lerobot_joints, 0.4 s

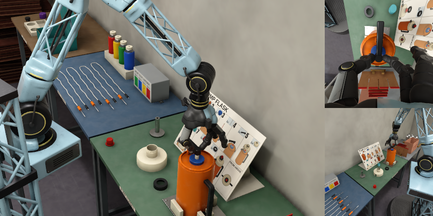R joints 26 22 -28 116 18 44 -45, 441 -427 1034, 4 0 -100, 94 -34 4, 18, tips 0 -22 175, 30 94 176, 0 19 178, -30 93 177. Torso joints 517. Camera -548 -1133 1957, 63 56 -54, 67 -74 2
{"j1.pos": 25.8, "j2.pos": 22.2, "j3.pos": -27.9, "j4.pos": 115.7, "j5.pos": 17.5, "j6.pos": 44.2, "j7.pos": -44.7, "grip.pos": 12, "thumb_x.pos": 0.0, "thumb_y.pos": -21.5, "thumb_z.pos": 175.3, "index_x.pos": 30.3, "index_y.pos": 93.6, "index_z.pos": 176.4, "middle_x.pos": 0.0, "middle_y.pos": 19.5, "middle_z.pos": 177.7, "ring_x.pos": -30.3, "ring_y.pos": 93.5, "ring_z.pos": 176.6, "t1.pos": 517.2}

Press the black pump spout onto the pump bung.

{"j1.pos": 26.8, "j2.pos": 23.5, "j3.pos": -27.2, "j4.pos": 115.8, "j5.pos": 18.6, "j6.pos": 43.6, "j7.pos": -45.9, "grip.pos": 2, "thumb_x.pos": 0.0, "thumb_y.pos": -5.3, "thumb_z.pos": 168.6, "index_x.pos": 30.3, "index_y.pos": 94.2, "index_z.pos": 176.0, "middle_x.pos": 0.0, "middle_y.pos": -8.3, "middle_z.pos": 164.6, "ring_x.pos": -30.3, "ring_y.pos": 94.2, "ring_z.pos": 176.2, "t1.pos": 517.2}
